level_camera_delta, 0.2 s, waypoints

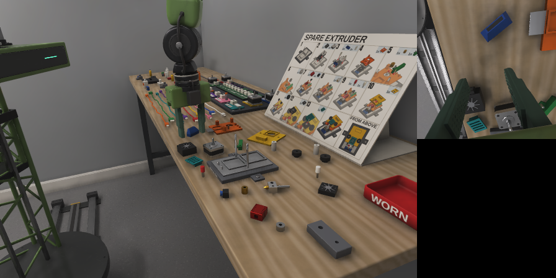R -65 286 737, 0 100 0, 88 0 47, 52. Base. Camera 317, -3 38 92, 100 7 0

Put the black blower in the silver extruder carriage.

R496492484500501500500 B500500500
